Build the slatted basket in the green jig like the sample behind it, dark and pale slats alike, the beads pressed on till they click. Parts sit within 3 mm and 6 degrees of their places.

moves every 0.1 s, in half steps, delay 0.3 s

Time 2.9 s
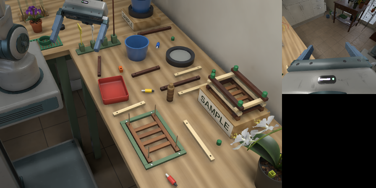C544 R456616415475550417403492524110e397545439

hold
B495500500
B482500500
B466500500
B458500500
B461500500
B475500500
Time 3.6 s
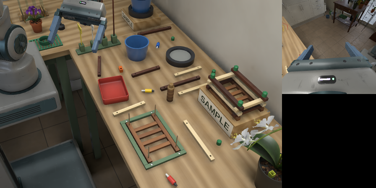C544 R451616413475550417403492524110e391545437

hold
hold
hold
hold
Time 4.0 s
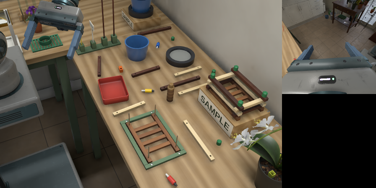C544 R440616407476550417403493524110e381546431

hold
hold
hold
hold
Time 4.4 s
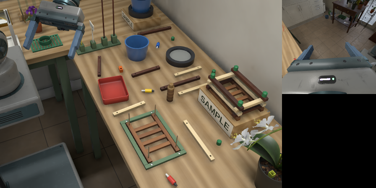C544 R441616408475550417403492524110e382545432

R504488500500498500460
R514474499500496500460
R542464498502492500460
R572462498502486498463
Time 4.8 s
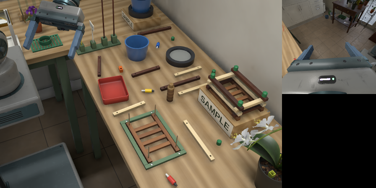C544 R441616408476550417403492524093e381546431

R600470503504476498500
R612482504506468498500
R620492506506462498500
R624496512506458498500
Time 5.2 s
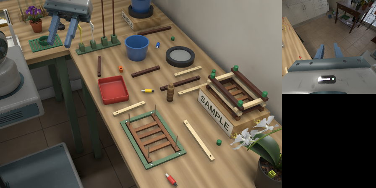C544 R454609408484552416401493515033e384545438

R623498522506458498500
R621500530508458498500
R618502542508458500500
R613502554508458500500
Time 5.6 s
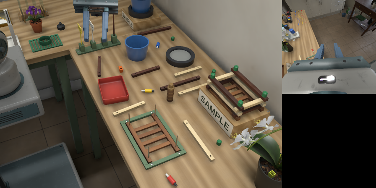C544 R477608410506556417401493488033e391545460

R603500569508460500500e530514538
R590500583508460500500e523512527
R575502598508458502500e511508517
R561502605508458502500
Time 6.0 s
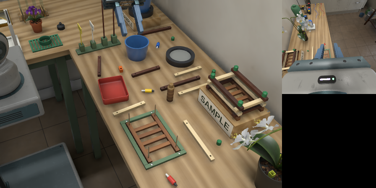C544 R500608420527561425408494461033e399549470

R544502612508460502500
R528502618508460502500
R512502621508460504500
R498502620508460504500
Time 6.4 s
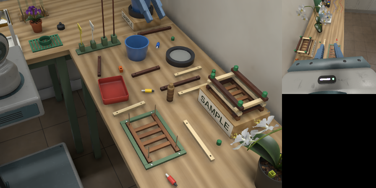C544 R513609440545565439422495437033e400550473

R486508617506460506500
R480518615506460506500
R477542605506462506500
R477566591506462506500
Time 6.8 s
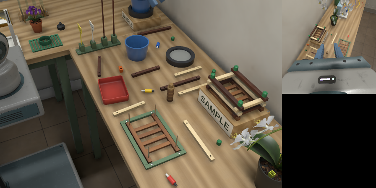C544 R513609465558569457443496418033e396548470

R480586575504460506500
R485596561504460508500
R488606547504460508500
R490610538504460508500
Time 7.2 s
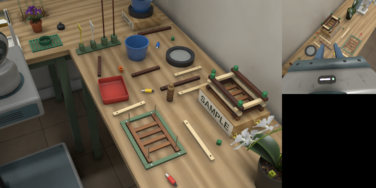C544 R509621484564573476467497406033e394547469

R490612530504460508500
R491610524502462508500
R493610522502462508500
R493606518500464508500
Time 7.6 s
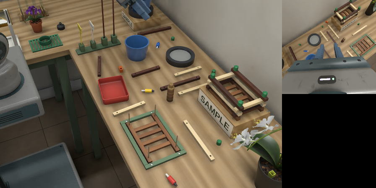C544 R506643492564577495495498400033e399549473

R495596512500468506500
R495584510500474506500
R496572508502480504500
R498562506502482504500
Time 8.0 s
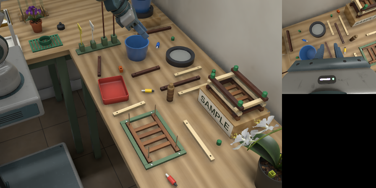C544 R505664495559580510519498402033e411554475

R498558506500484502500
R498558502498486502500
R496560504500486504500e544528510
R498558502500486504500e546528502
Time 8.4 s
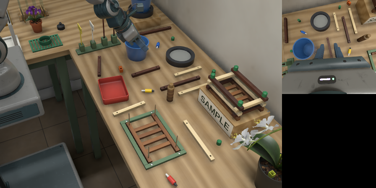C544 R505677497555581518532500405033e420559477

R500552500500486502500e542528504
R498544504500488502500
R498532504500492502500
R500520500
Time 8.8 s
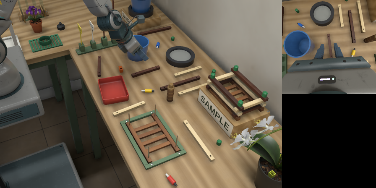C544 R504689497552582523541500409033e429565479

R500508500500498500500
R500502500
hold
hold
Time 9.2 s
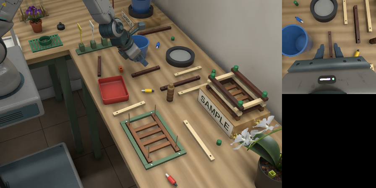C544 R504694498550583525544500410033e432567480

hold
R498508498
R498518494
R498530492500502500500
R498536494
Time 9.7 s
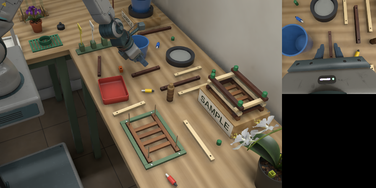C544 R504694497550583525545500411033e433568480

R496534496
R498524498
hold
hold
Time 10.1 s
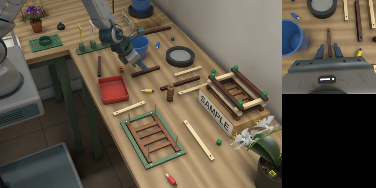C544 R503701496550583525544500410033e436572484

R500500498
hold
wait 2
R502502500
R502506500
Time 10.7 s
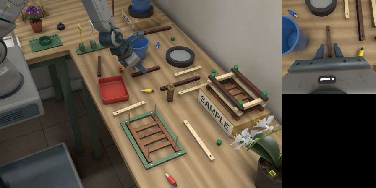C544 R503702496550583525544500410033e436573485

R502512500
R500514500
R500514500
R500514500
hold
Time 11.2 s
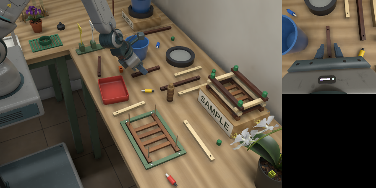C544 R504704496550583525544500410033e438575486

hold
hold
R500500500500500500467
R500500500
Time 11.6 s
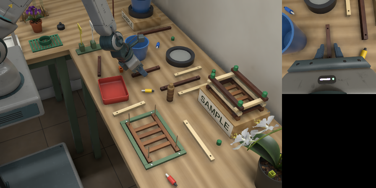C544 R504706496550583525544500410033e438576488

hold
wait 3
R500486498
R498468496
R499440482
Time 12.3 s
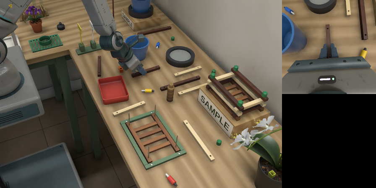C544 R504706496550583525544500410013e438576488

R498422464
R497416438
R494422420500502500500
R495438404e469452396
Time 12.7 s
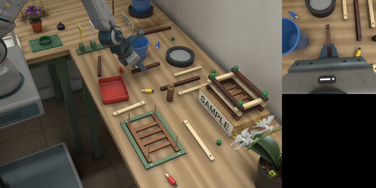C544 R503696493550583525544500410013e433568480

R495456394
R496476386
R494488386
R494496384498502500500
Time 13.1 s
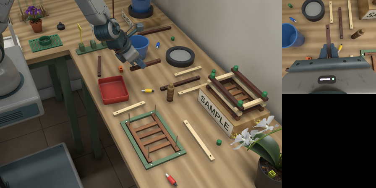C544 R502682475551583524543500410013e427558460

R494498382
R494496384
R494494388
R493498400
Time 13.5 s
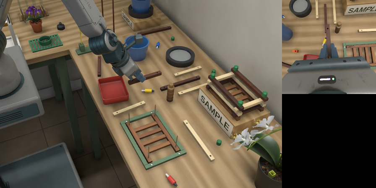C544 R501681451551583524542500409013e426557448

R494506418
R499514450
R501516476
R500514494
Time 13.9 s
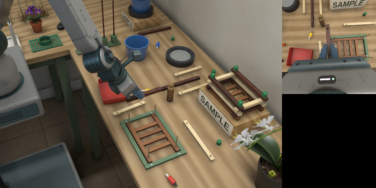C544 R500681431551583524542500409013e427558440

R500508498
R500504500
R500502500500500502500
hold
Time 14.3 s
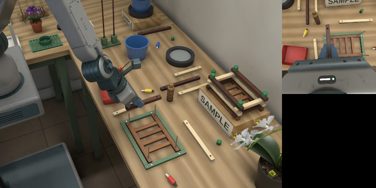C544 R500683428551583524542500409013e430560439

hold
hold
R498504500
R496508498
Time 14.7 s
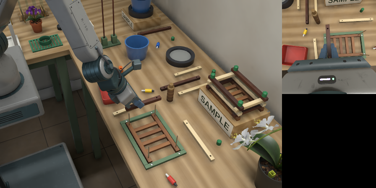C544 R500683428550583524542500409013e430560439

R496514496500502500500
R496516496
R498516498
R498514500
R500514500
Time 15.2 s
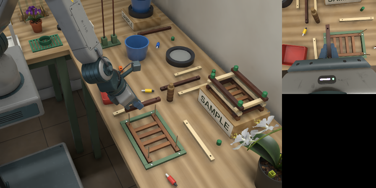C544 R499685428551583523542500409013e431561438

R500514500
R500510500
R500506500
hold
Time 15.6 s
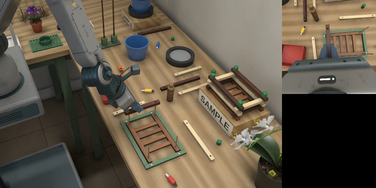C544 R499688427551583523541500409013e434563437

R500502500
hold
hold
hold
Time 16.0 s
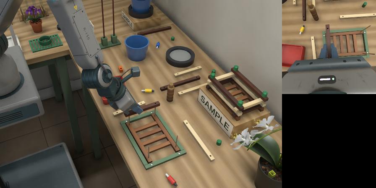C544 R499690427551583523541500409013e434563437

R500508500
R500520500
R500532500
R502538500
R500542500
R500542500
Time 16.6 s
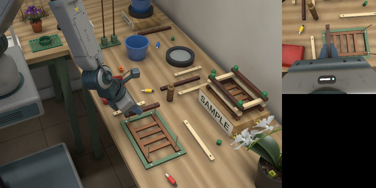C544 R499692427551583523541500409013e437565437

R500534500
R500524500
R500512500
R500504500500500500520
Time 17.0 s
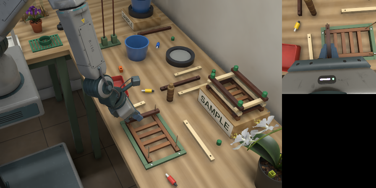C544 R499701427551583523541500409013e443571436

hold
hold
hold
hold
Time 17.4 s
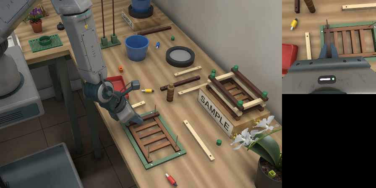C544 R499703427551583523541500409033e445572436

hold
R500486500
R500466500
R498436500
R498412500
R500394500
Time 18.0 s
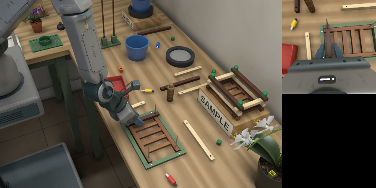C544 R499701427551583523541500409033e442570436

R500386502
R500384502
R500384504
R500384506
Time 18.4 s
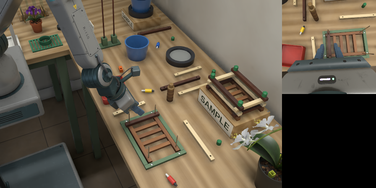C544 R499683427551583523541500409033e427558439

R501384510500500500500
R501384514
R503386520
R504390530
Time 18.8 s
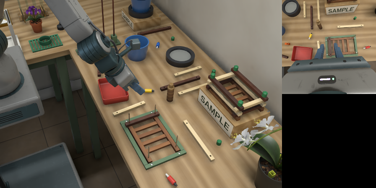C544 R499660428551583523542500409033e410549444

R506398544
R508420569500498500500
R507446592500492500500
R502474608500482500500
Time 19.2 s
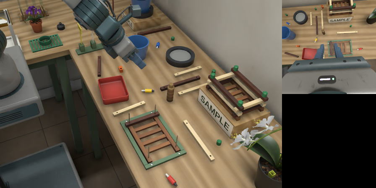C544 R500637433551583523542500409033e396546447

R492490614502474500500
R478500615502468500500
R466502614500468500500
R452500612500468500500
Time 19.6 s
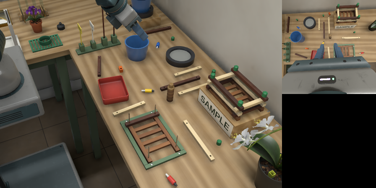C544 R501627452549583527549500413033e391545449

R443498605500466500500
R431500597502466500500
R421502590502468500500
R410504581500468500500
